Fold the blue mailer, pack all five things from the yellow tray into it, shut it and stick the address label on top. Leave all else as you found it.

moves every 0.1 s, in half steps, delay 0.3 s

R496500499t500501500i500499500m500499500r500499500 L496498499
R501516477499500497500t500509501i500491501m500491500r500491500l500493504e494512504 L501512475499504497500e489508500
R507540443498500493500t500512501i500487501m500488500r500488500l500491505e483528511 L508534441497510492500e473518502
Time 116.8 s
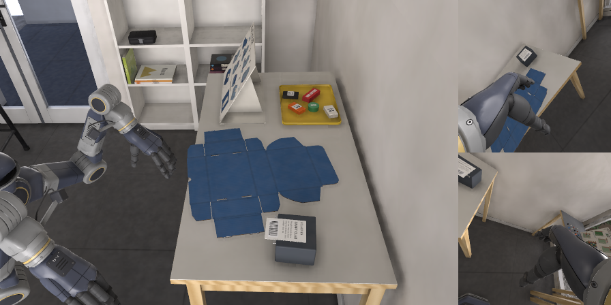C540 R422675352500600500591500459096t515488623i521606624m504606625r487607622l472604602e364691370 L434691461500600500409500541096t515512623i521394624m504394625r487393622l472396602e377706484

R511558418497500490500t500508501i500494501m500488500r500488500l501491504e477534515 L511548416493516491500e475534492
R509564411495500490500t500506500i500495500m500495500r500495500l501496502e481538503 L512550410491516490500e491546475
R511562412493500491500t500502500i500499500m500501500r500497500l500497501e489548485 L512550410491516490500
R510562414493500491500t500512501i500494500m500499500 L511550412494516489500
R510562414495500490500t500502500i500498500m500497500l500499500 L511550412494516489500
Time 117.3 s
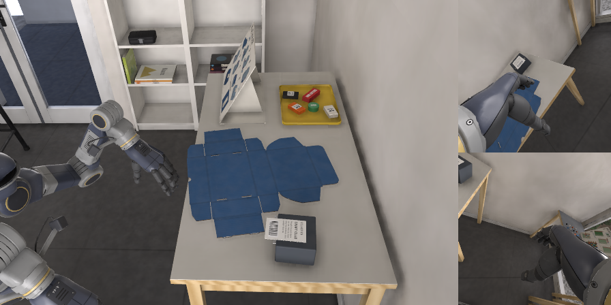C540 R425685340505600499591495459080t515499624i521595626m504593625r488593622l472594607e361696372 L437699447505600496413506548096t515512623i521394624m504394625r487393622l472396602e373709484

R510562414495500490500t500510500i500496500r500499500 L511550412493516491500
R510562414495502490500t500497500i500501500m500499500 L511550412493516491500
R510562414495502490500t500496500 L512552415492516488500
R512562415495500490500 L512550415492516488500
R512562415495500490500 L511550412493516491500
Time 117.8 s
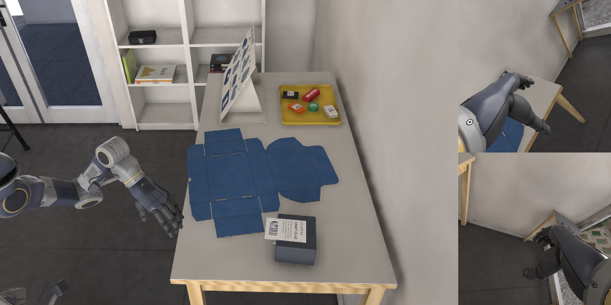C540 R429702316513599494590485460066t515509625i521589626m504591625r488592622l472593608e359709364 L441713423512599489422517560096t515512623i521394624m504394625r487393622l472396602e373724472

R510562414495500490500 L511550412493516491500
R510562414495500490500 L512550415494516489500
R510562416495500490500 L508538436495512491500
R511562416495500490500 L502516473
R507546438497500492500
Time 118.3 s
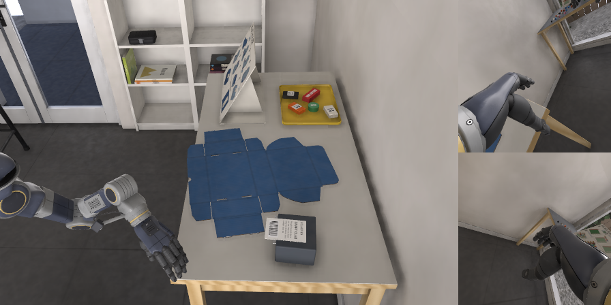C540 R433719292522597490589475461073t515503625i521591626m504591625r488591622l472593607e357721352 L446727399519596479434528570096t515512623i521394624m504394625r487393622l472396602e370735458

R500520472
L497498501
hold
hold
hold
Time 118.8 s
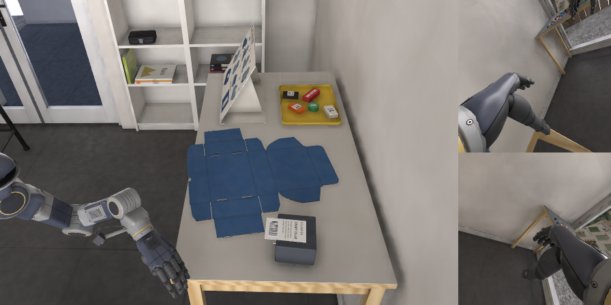C540 R436731277528595487587469462073t515503625i521591626m504591625r488591622l472593607e355726343 L447731393520595477438531572096t515512623i521394624m504394625r487393622l472396602e369738454

hold
L496496499
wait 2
R498498499
R498492499 L498494499
R498482499e502482501 L498482499e501484498
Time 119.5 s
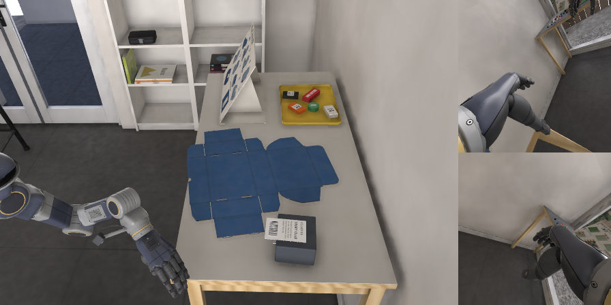C540 R436731277528595487587469462073t515503625i521591626m504591625r488591622l472593607e355726343 L446731393520595477438531572096t515512623i521394624m504394625r487393622l472396602e369738454

R498466499e499464502 L498466499e499466497
R497454501e502454501 L496454499e500456500
R496446500e504454500 L496446500e509452506
R498448499e505454498 L498448499e509454506
R498454499e503456499 L498454499e504456501
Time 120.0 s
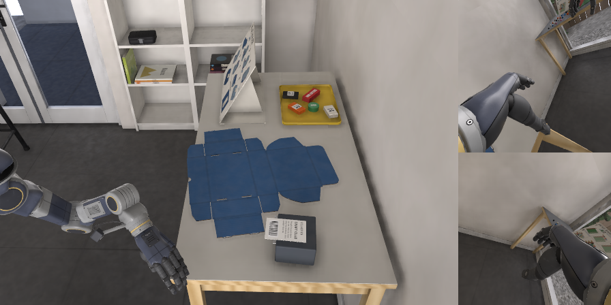C540 R436725277528595487587469461073t515503625i521591626m504591625r488591622l472593607e355722343 L447725393520595477438531572096t515512623i521394624m504394625r487393622l472396602e369734454

R498458499e500458500 L498458499e501458498
R498458499e500458500 L498458499e501460498
R498460499e500460500 L498458499e500460500
R496466499e498462499 L498464499e494462498
R496480499e494472500 L498478499e491472494
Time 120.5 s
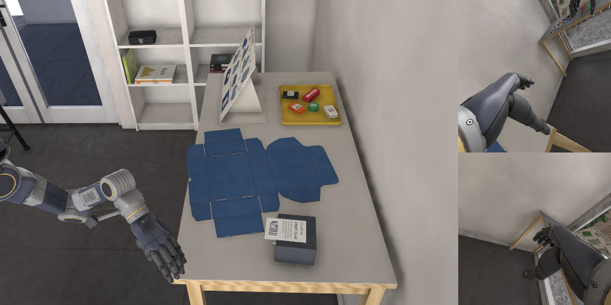C540 R436712277528595487587469462073t515503625i521591626m504591625r488591622l472593607e356710343 L446712393520595477437531572096t515512623i521394624m504394625r487393622l472396602e370722455

Le493490495
hold
hold
hold
hold
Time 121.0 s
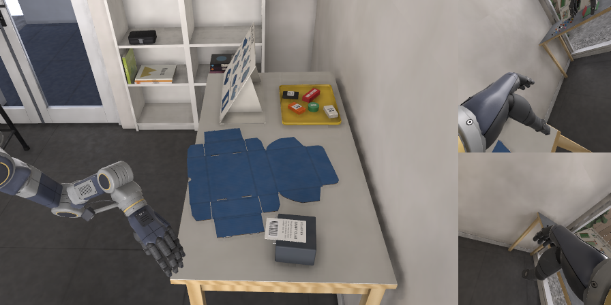C540 R436707277528595487587469462073t515503625i521591626m504591625r488591622l472593607e355702343 L446707393520595477437531572096t515512623i521394624m504394625r487393622l472396602e369714453

B500502501
B500507504
R499498502 L497500501 B500515509
B499523514
B499531518
R500496506 B498538522
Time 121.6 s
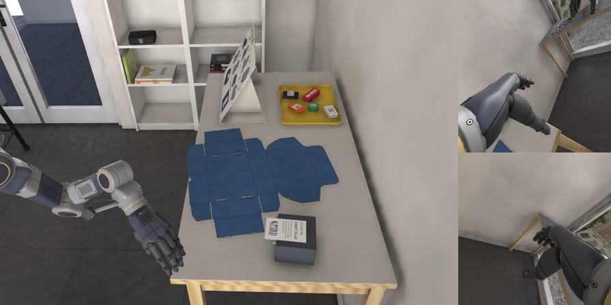C540 R437707278528595488587469462073t515503625i521591626m504591625r488591622l472593607e355702345 L447706394521595477437531572096t515512623i521394624m504394625r487393622l472396602e369714455

B498544526
B498550529
B497555532
B497559535
B497562537
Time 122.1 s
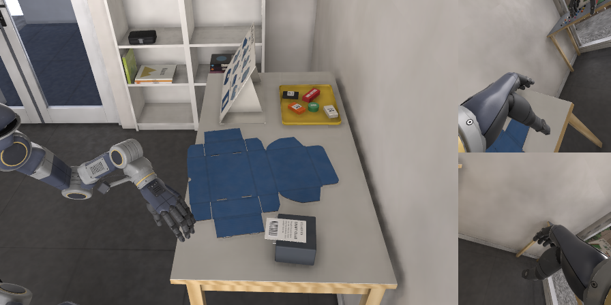C540 R451707305529595490590469468073t515503625i521591626m504591625r488591622l472593607e364702365 L452707421522595479432530567096t515512623i521394624m504394625r487393622l472396602e370714476

B496565538
B496567539
B496567540
B496566540
B496565539
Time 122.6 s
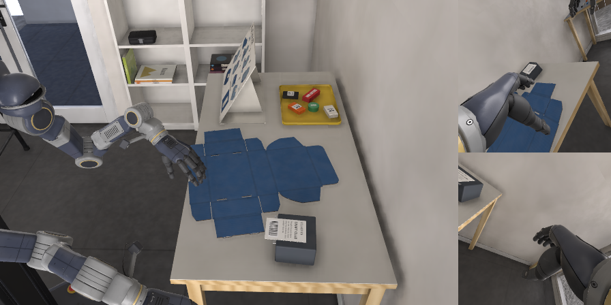C540 R471707356530595494593469481073t515503625i521591626m504591625r488591622l472593607e377702404 L457707471525595482424530557096t515512623i521394624m504394625r487393622l472396602e368714515

B497564537
B497560535
B497556533
B497551531
B498546527
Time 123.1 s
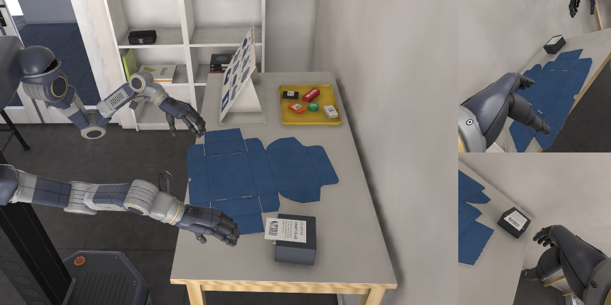C540 R484706415531595498595469495073t515503625i521591626m504591625r488591622l472593607e385702449 L453707527527595486416531545096t515512623i521394624m504394625r487393622l472396602e359714556

B499539523
B499532519
B499525515
B499518511
B500510506
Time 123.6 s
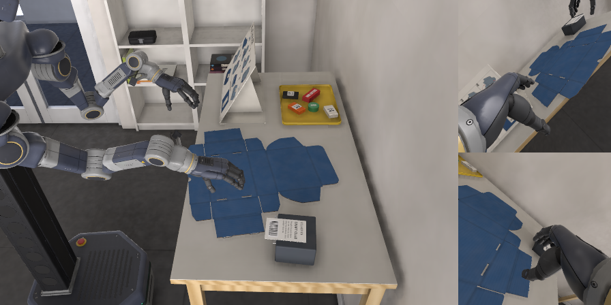C540 R489706460531595501595469506073t515503625i521591626m504591625r488591622l472593607e386702482 L445707568529595489412531535096t515512623i521394624m504394625r487393622l472396602e349714586

hold
hold
hold
hold
hold
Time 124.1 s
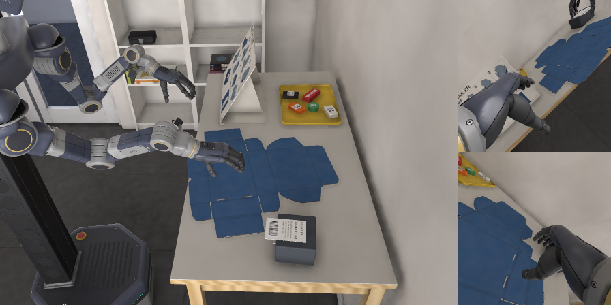C540 R489706474531595502595469509073t515503625i521591626m504591625r488591622l472593607e386702492 L442707581529595490410531532096t515512623i521394624m504394625r487393622l472396602e345714595

hold
L499498498
hold
hold
hold
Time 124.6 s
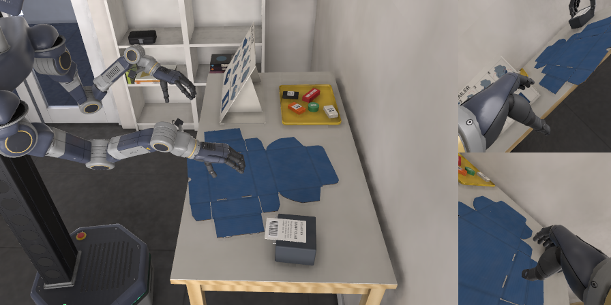C540 R489706474531595502595469509073t515503625i521591626m504591625r488591622l472593607e386702492 L442707580529595490410531532096t515512623i521394624m504394625r487393622l472396602e345714595

E494501
E474504
E443509
E409514
E381518
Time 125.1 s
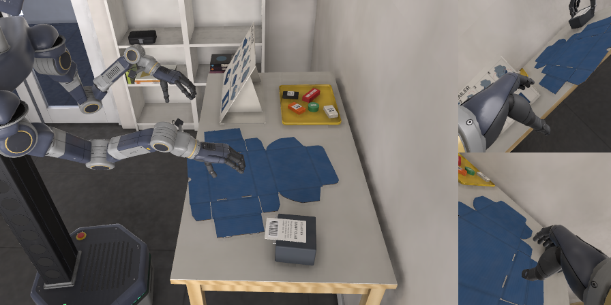C540 R489706474531595502595469509073t515503625i521591626m504591625r488591622l472593607e386702492 L442707580529595490410531532096t515512623i521394624m504394625r487393622l472396602e345714595

E364520
E359521
E369520
E391516
E424511
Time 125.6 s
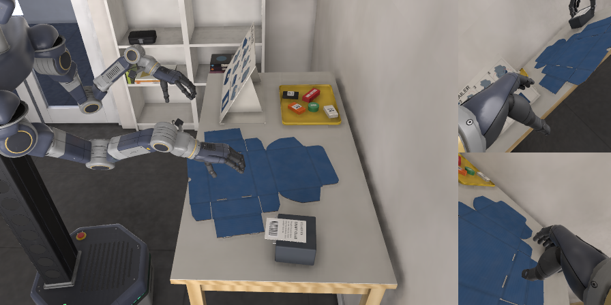C540 R489707474531595502595469509073t515503625i521591626m504591625r488591622l472593607e386702492 L442707580529595490410531532096t515512623i521394624m504394625r487393622l472396602e345714595

hold
hold
hold
hold
hold
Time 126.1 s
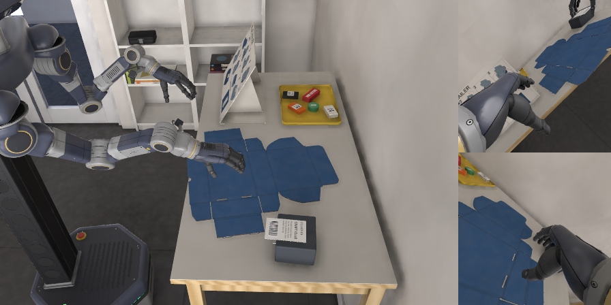C540 R489707474531595502595469509073t515503625i521591626m504591625r488591622l472593607e386702492 L442706580529595490410531532096t515512623i521394624m504394625r487393622l472396602e345714595

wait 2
Le507504493
Le516512473
Le522518462
Le523516459
Le522514462
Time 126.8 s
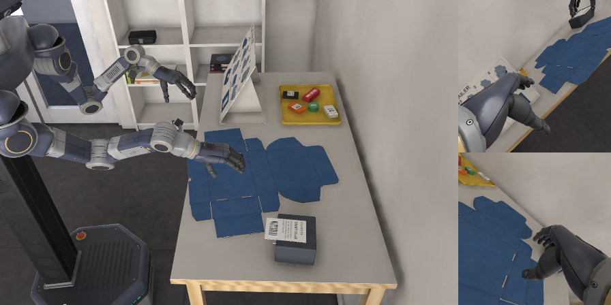C540 R489707474531595502595469509073t515503625i521591626m504591625r488591622l472593607e386702492 L442706580529595490410531532096t515512623i521394624m504394625r487393622l472396602e345714595

Le522512464
Le520510466
Le519506468
Le519506470
Le519504470
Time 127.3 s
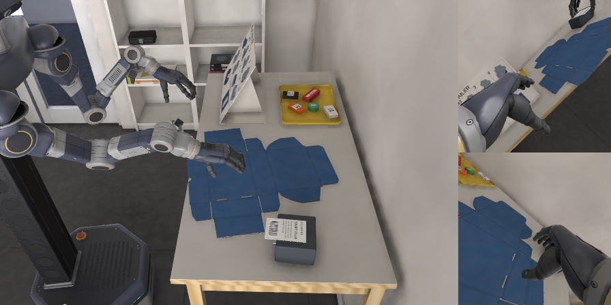C540 R489707474531595502595469509073t515503625i521591626m504591625r488591622l472593607e386702492 L442707580529595490410531532096t515512623i521394624m504394625r487393622l472396602e351719584

Le516504477
hold
hold
hold
Re500504490
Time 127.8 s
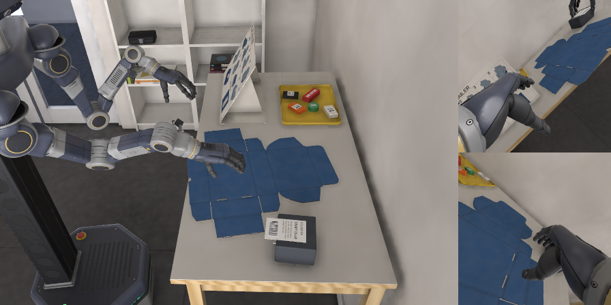C540 R489707474531595503595469509073t515503625i521591626m504591625r488591622l472593607e386702492 L442707580529595490410531532096t515512623i521394624m504394625r487393622l472396602e356720576

Re501516471
Re503526457
Re504526453
Re504522455
Re504520455
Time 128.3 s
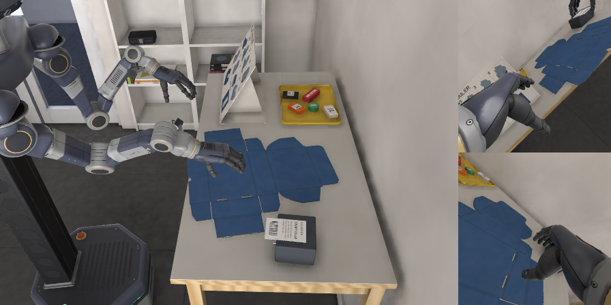C540 R489706474531595502595469509073t515503625i521591626m504591625r488591622l472593607e386704490 L442707580529595490410531532096t515512623i521394624m504394625r487393622l472396602e356720576

Re504516455
Re504514455
Re502508465
hold
hold
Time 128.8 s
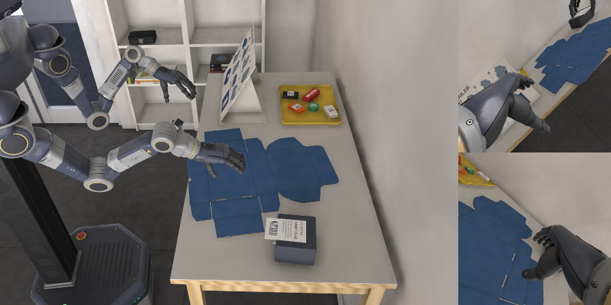C540 R489706474531595502595469509073t515503625i521591626m504591625r488591622l472593607e387710477 L442706580529595490410531532096t515512623i521394624m504394625r487393622l472396602e356720576

hold
R508510478499500508500 L533510480501488508500
R519520456497498519500 L570520461503478518500
R525526447498498523500 L585526451504474522500
R525526449498498523500 L585526451502472522500
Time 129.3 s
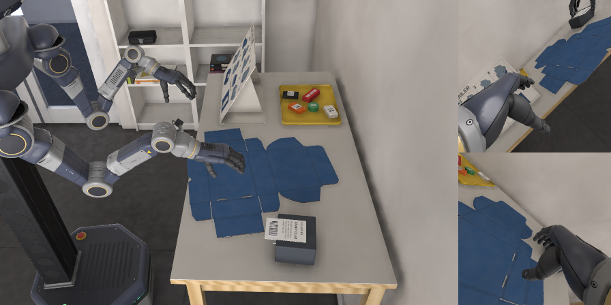C540 R489707473530595502595470509073t515503625i521591626m504591625r488591622l472593607e387711473 L443707580528595490410530531096t515512623i521394624m504394625r487393622l472396602e356720576

R522524449498498523500 L583524453502472520500
R520522450498498521500 L583524453503474520500
R522524451498498521500 L583524453503474520500
R524528453498500521500 L581526455503474520500
R526532461499500516500 L575532464503476516500
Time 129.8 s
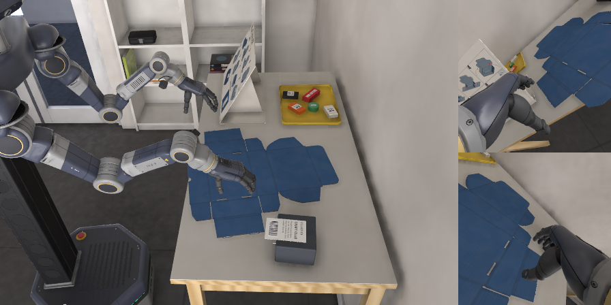C540 R496714460509600501599491511073t515503625i521591626m504591625r488591622l472593607e399704469 L465714568509600497401509508096t515512623i521394624m504394625r487393622l472396602e372714578

R528538473498500513500 L567538474502482510500
R532546486 L552548487501490506500
R534550498 L540554499
R523546502500500500500 L525548504
R511538504 L513538502
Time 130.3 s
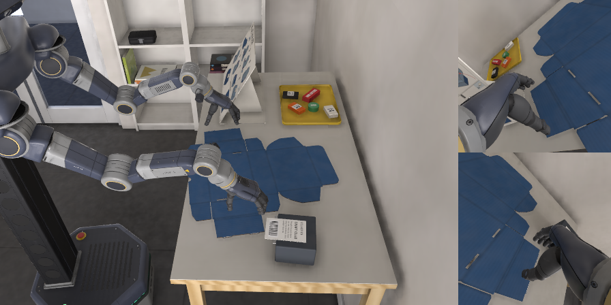C540 R503724449492600499599508512073t515503625i521591626m504591625r488591622l472593607e409694462 L485724559494600499401494489096t515512623i521394624m504394625r487393622l472396602e391702574

R500530502500500498500 L500532500
R496524501 L496526501
R496514501 L496514501
hold
hold
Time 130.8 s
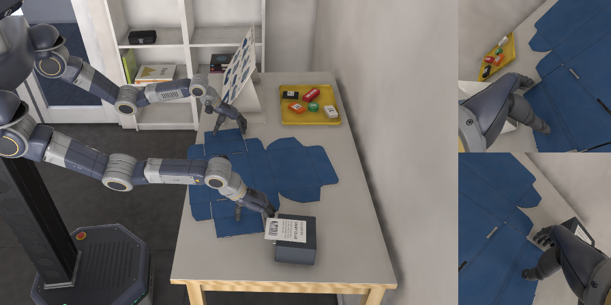C540 R508735450492600499599509512073t515503625i521591626m504591625r488591622l472593607e411692460 L490736559493600499401493488096t515512623i521394624m504394625r487393622l472396602e393701572

Rm500499500
R494504499 L496504501
R477504498 L484504499
R459502497500502502500i500499499 L469502497500502502500
R443502498500504502500 L459502499500504502500
R433502500500506502500 L458502501500506502500m500503501
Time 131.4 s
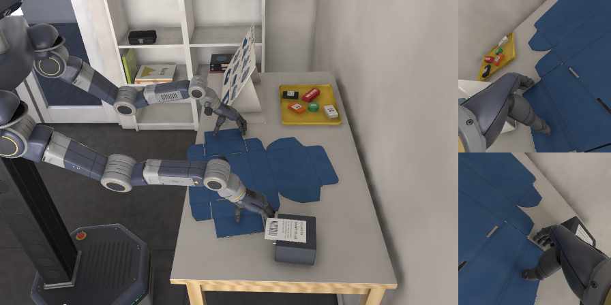C540 R507736449493600499599507512073t515503625i521591626m504591625r488591622l472593607e410693460 L490736559494600499401494488096t515512623i521394624m504393625r487393622l472396602e392702572

R429502500500508502500m500499501 L458502503500508502500m500503501
R429502502500508502500i500499501 L458502503500508502500m500503501
R429502502501508504500 L460502503498508502500m500503501
R429502500501508504500 L460502503499508504500m500503501
R431504500499506504500 L460502503501508504500
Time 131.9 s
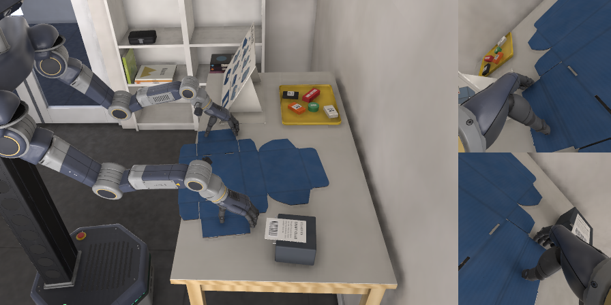C540 R494736449494600499600506507073t515503625i521591625m504591625r488591622l472593607e399705463 L481736559495600500400495492096t515512623i521394624m504392625r487393622l472396602e385708573

R435504499500506502500m500498500e455526508 L460502503500508502500m500504501
R447504501500504502500 L462504501
R460504501 L467504500
R478502500 L480502500m500504500
R490502500
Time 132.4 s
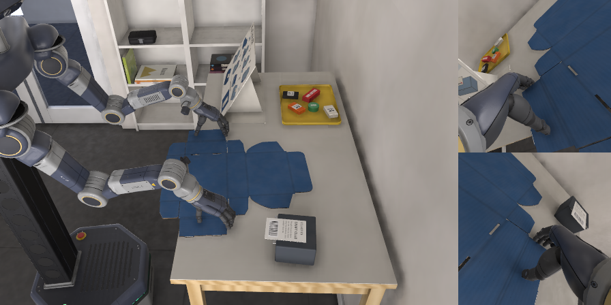C540 R476736449494600500600506501073t515503625i521590626m504591626r488591622l472593607e385714465 L471736560495600500400495499096t515512623i521394624m504393626r487393622l472396602e377713573

hold
hold
R504474497500494502500t500502500i500496500m500495500r500496500l500491502 L489472484500500498500
R513448494502488500500t500503500r500495500l500490502 L479446463501502492500
R529456489505480495500i500496500m500495500r500495500l500491501 L466454433502504479500m500499500
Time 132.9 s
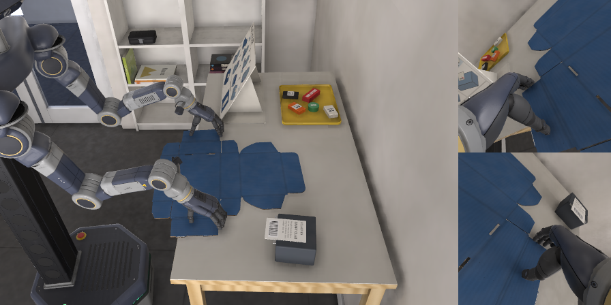C540 R471736449493600500600507500073t515503625i521590626m504591626r488591622l472593607e381716465 L467736560495600500400495500096t515512623i521394624m504394625r487393622l472396602e373715573

R538482485506470491500t500503500i500496500m500495500r500495500l500495500 L454480411501506471500m500497500
R544494482506466489500t500503500i500496500m500495500r500495500l500495500 L448492400501506469500
R546496482506466489500t500503500i500495500m500495500r500495500l500495500 L447494398501506469500
R548496481506466489500t500503500i500495500m500494500r500495500l500495500 L450496399501506469500
R544496484508468488500t500503500i500495500m500494500r500495500l500495500 L450496401500506467500
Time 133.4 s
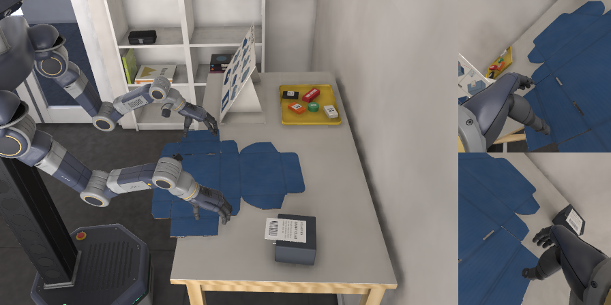C540 R477729447496600502599503516064t515506625i521585626m504584626r488585622l472581609e390712463 L461728547509600501400509503096t515512623i521394624m504395626r487393622l472396602e366718569

R534496488508470490500t500504500i500495500m500494500r500495500l500495500 L450496401502506467500
R523496492507474493500t500504500i500495500m500494500r500495500l500495500 L450498401503506469500
R512498500507476495500t500504500i500495500m500494500r500495500l500495500 L460506401502506475500
R505502505510478496500t500505500i500494500m500494500r500495500l500495500 L473518405499504484500
R501502506510480496500t500506500i500494500m500494500r500495500l500495500 L488532429499502492500
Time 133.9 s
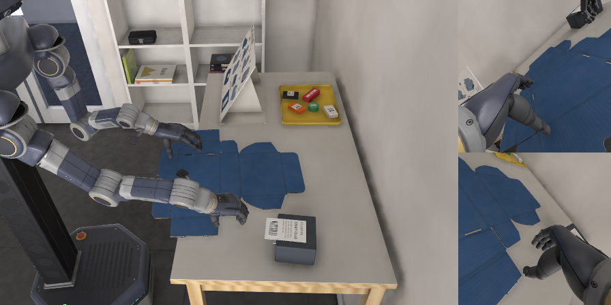C540 R490728443504600509589493545051t515511625i521577626m504575626r488577622l472573609e401704456 L449727519538592501408538508096t515512623i521394624m504394626r487393622l472396602e347723562

R497502507510482498500t500506500i500494500m500494500r500495500l500495500 L498542456499502496500
R495502509510482498500t500506500i500494500m500494500r500495500l500495500 L504546479
R497500509510480498500t500506500i500494500m500494500r500495500l500495500 L505544493
R497500509510480498500t500507500i500494500m500494500r500495500l500495500 L504540501499500496500
R497500509510480498500t500507500i500494500m500494500r500495500l501495500 L505536503500498490500t501500500
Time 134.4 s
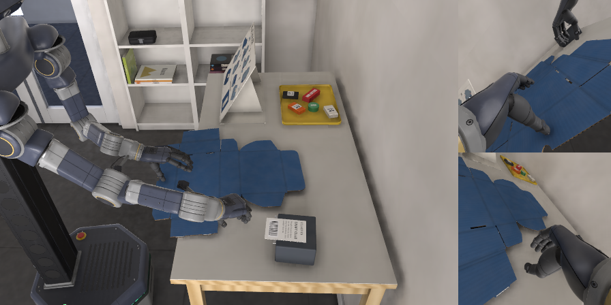C540 R492729444504598518577485562033t515519625i521568626m504565626r488569622l472565609e406699451 L444733497551586500414550512096t514512623i521394624m504394626r487393622l472396602e349723561

R496502513510480498500t500507500i500494500m500494500r500495500l501494500 L503526504500498478500
R495502519512480498500t500507500i500494500m500494500r500495500l500495500 L499520504500500467500
R492504538514480502500t500507499i500494499m500494499r500495500l500496500 L501520504500500464500
R492504556519480503500t500507499i500493499r500495500 L500518502500500465500
R488504569521478502500t500506500i500495500r500495500 L502512502500500478500t500499500
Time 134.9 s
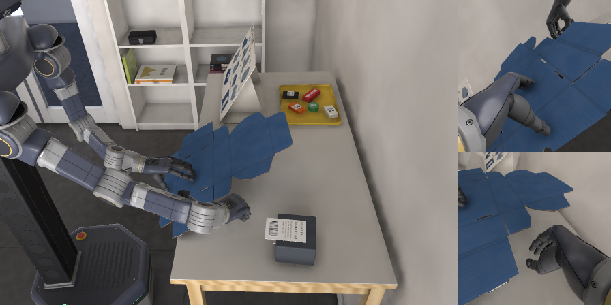C540 R491729446502596528564478574014t515529625i521559626m504556626r488561622l473557609e410694446 L445742496558581501419558511096t515513623i521394624m504393625r487393622l472396602e346723561

R486504571521478502500r500495500 L502506502
R488504569517482505500t500504500 Lm501502500
R491502567513486506500t500504499
R491500565509488505500t500510497i500495498m500498499 Lm501503501
R492500556505490505500t502521491i499488494m500495497
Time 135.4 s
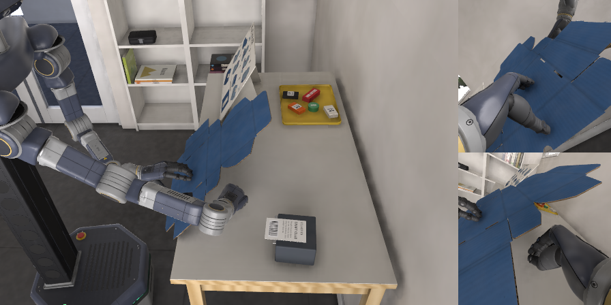C540 R488730462492590543549465580000t515538625i521551626m504550625r488553622l472553609e413689446 L445744496576564501436576511096t515512623i521394624m503392625r487393622l472396602e342723562

R496498535t503524489i498486494m500494497 Lm502503501
Rt502513495i499491497m500497499 Lm502504501
Rt501503499i500496499m501500500 Lt500499500
Rt501499500i502497499m500501500 Lt500498500
Lt500497500
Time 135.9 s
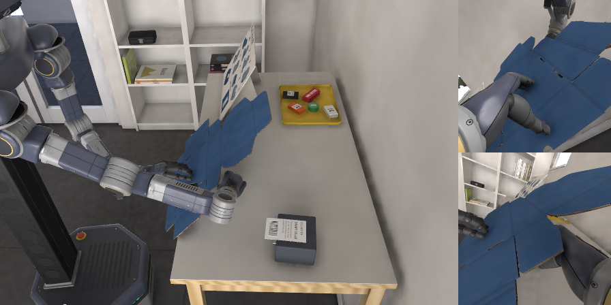C540 R486731477483586549542462582000t514544623i520551625m504549624r488551622l472553609e415686449 L446744496576565501436576511096t515512623i521394624m503392625r487393622l472396602e342723562

Rt501501499 Lt500496501
Rt501502499m500499500 Lm501505501
Ri500501500 Lt500496501
R498498500 L502502502501500506500
R498492500 L505498503502500520500
R498486502 L505494503500500533500m501506502
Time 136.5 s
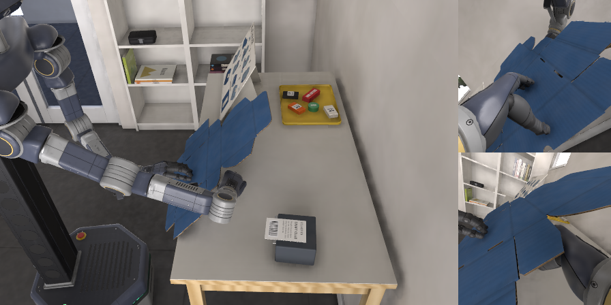C540 R487731477484586549542462582000t514540624i521549625m504550624r488551622l472553609e415686449 L445744496576565501436576511096t515512622i521394624m504392625r487393622l472396602e342723562

R498484502 L507494503500500536500
R498482502 L507498503501500538500m501506502
R500482500 L509502503499500541500t500501501e549496500
R502484500 L509510503500500545500t500504500
R504486499 L511516504502500546500
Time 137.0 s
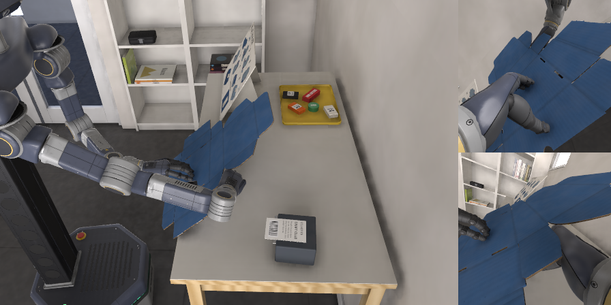C540 R486729477484586549543462582000t514539624i521548625m504549625r488551622l472553609e415687450 L445742496564577501423563511096t515509623i521394624m504393625r487393622l472396602e344723562

R502490502 L509522505502500548500m502503503
L509526505501500553500m502502504
R500502502 L509526505501502553500
L507526503503502552500
R492502499500498498500t502511496i500497498m501498499 L502522502502502548500m501503504
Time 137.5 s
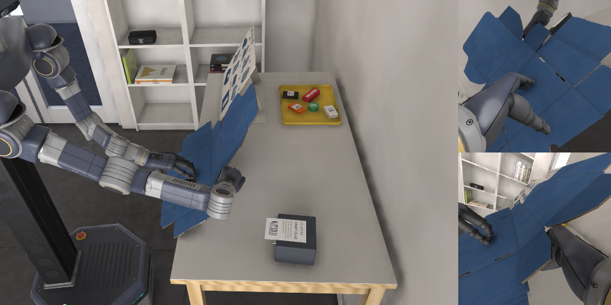C540 R486725477484585549543461582000t514539624i521548625m504549625r488551622l472553609e415687451 L445738496539592500409539510096t515512623i521394624m504396623r487393622l472396602e357722561

R480498500501490492500t504524489i499489495m501495497 L496524503m501501503
R470498501502486489500t506533482i498483491m501492495 L492528503t500499500
R460502501 L492530503501500516500m501500502
R453508500502496498500t506529484
R451518500i498482491m501491495r500497500l500499500 Lt499499501m500500502
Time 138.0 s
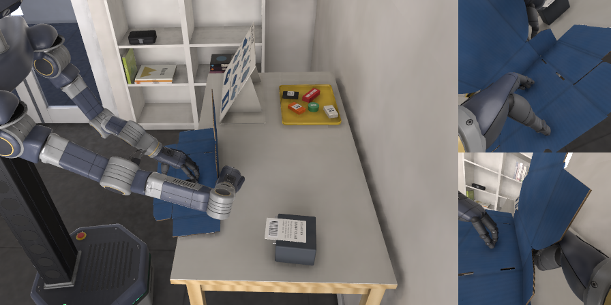C540 R485726477485586549539460583000t513542623i521548625m504549624r488551622l472553609e414688452 L447737496511599499401511511096t515513623i521394624m505396626r487393622l472396602e370717558

R456524502t505523489i498482492m501492496r500496500l500496500 L492532501502502514500
R465526500t505518492i498485494m500493497 Lt500498501m500500501
R476524502t504514495i499487495m499494498 L494528503
R480522502t503508497i498491496m499495497 Lm500501501
R484518501t502502500i498494498m500497499
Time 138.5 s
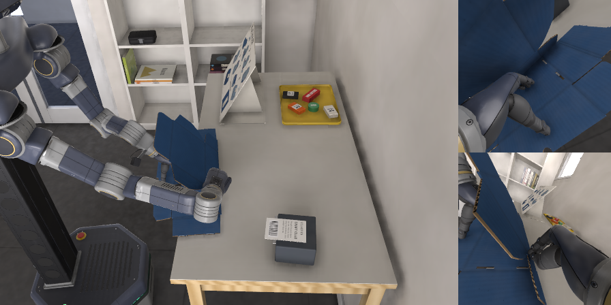C540 R474728477486586550535457583000t513546621i521550625m506550625r488549622l472552609e406698456 L446738496510600499401510510096t515513623i521394624m504394626r487393622l472396602e371717558

R493514495t503500501i499494498
R504506487 Lm500501501
R512496478496500503500t503499500 Lt501499500
R519494468496504501500t503501500i499492497m500495498
R523498455495512495500t502502499i499496498m500497498r500503500l500504500
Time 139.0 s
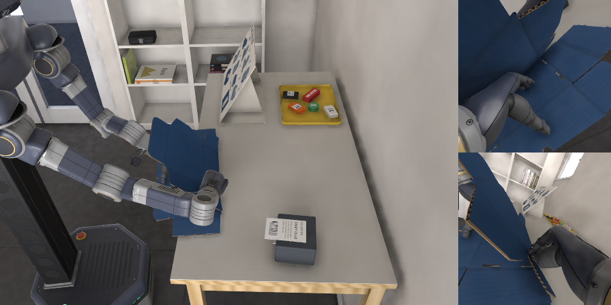C540 R473728476487585551535456583000t513548622i521552626m504552626r488547622l472549609e405700456 L446738496509600499401509511096t515512623i521394624m504393626r487393622l472396602e371717558

R521504448494520491500t503505498i499495498e497504492
R521506446494524489500t502503499i499493497m500497498r500499500l500499500
R522508449493524485500 Lm500502502
R525510459494524479500
R525510471496522478500t502504499m501496499
